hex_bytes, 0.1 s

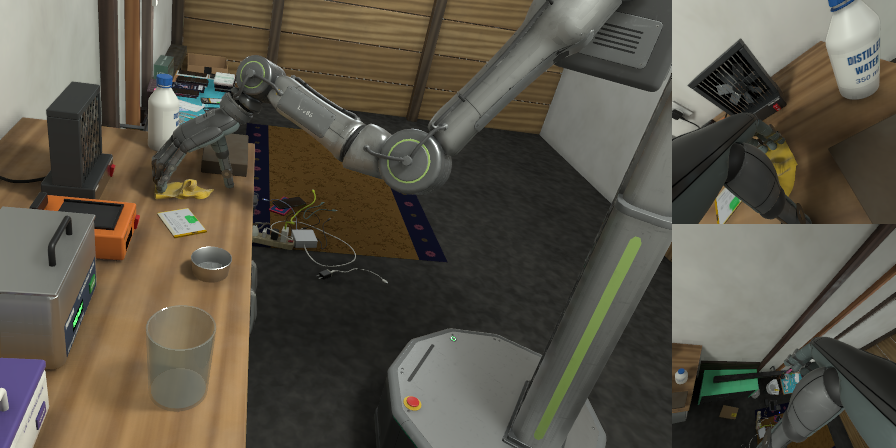R 53 -360 1466, 0 100 0, -87 0 50, 114, tips 18 -13 147, 25 124 148, 5 125 149, -15 125 145, -33 123 122. L -189 545 1040, 3 100 0, 98 -3 22, 110, tips 18 9 148, 25 -120 150, 4 -119 149, -15 -121 145, -33 -119 124. Camera 1365, 8 50 86, 99 -17 0

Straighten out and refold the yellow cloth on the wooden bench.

8008008008008008000008008008008008008008008008008008008008008008008008008008008008000AA8008008008008008007FF7F47FE800800800800800800
